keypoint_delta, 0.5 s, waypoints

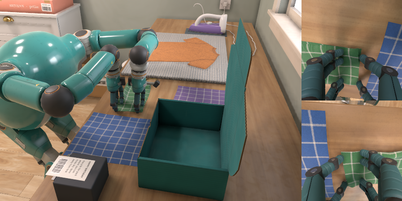R -144 603 943, 4 100 7, 12 -7 99, 36, tips 0 -27 145, 12 26 147, -12 26 147. L -54 604 932, -4 100 6, -13 5 -99, 35, tips 0 26 145, 12 -26 147, -12 -26 146. Base. Camera 1382, 0 53 85, 100 0 0

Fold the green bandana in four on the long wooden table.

R502503506501499517497501483t500507500i500489500m500491500 L501503506501500516498502485t500493501i500511500m500508501
